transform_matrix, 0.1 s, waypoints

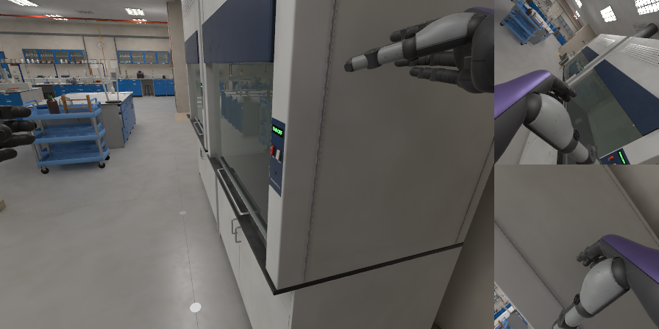R 621 -478 1644, 92 37 -15, 39 -88 26, 168, tips 26 -18 216, 37 182 218, 7 183 219, -22 184 213, -49 181 180. L 685 248 1515, 25 -97 -4, -97 -25 5, 168, tips 26 18 216, 37 -182 218, 7 -183 219, -22 -184 213, -49 -181 180. Camera 130 -28 1616, 89 -27 -37, -29 -96 0
right matrix: 0.037 0.393 0.919 0.621 0.296 -0.882 0.366 -0.478 0.955 0.258 -0.149 1.644; gripper: 0.168; thumb: 0.026 -0.018 0.216; index: 0.037 0.182 0.218; middle: 0.007 0.183 0.219; ring: -0.022 0.184 0.213; little: -0.049 0.181 0.180
left matrix: 0.056 -0.966 0.253 0.685 -0.029 -0.255 -0.967 0.248 0.998 0.047 -0.043 1.515; gripper: 0.168; thumb: 0.026 0.018 0.216; index: 0.037 -0.182 0.218; middle: 0.007 -0.183 0.219; ring: -0.022 -0.184 0.213; little: -0.049 -0.181 0.180

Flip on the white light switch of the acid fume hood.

right matrix: 0.037 0.393 0.919 0.622 0.296 -0.882 0.366 -0.478 0.955 0.258 -0.149 1.642
left matrix: 0.056 -0.966 0.253 0.685 -0.029 -0.255 -0.967 0.248 0.998 0.047 -0.043 1.514
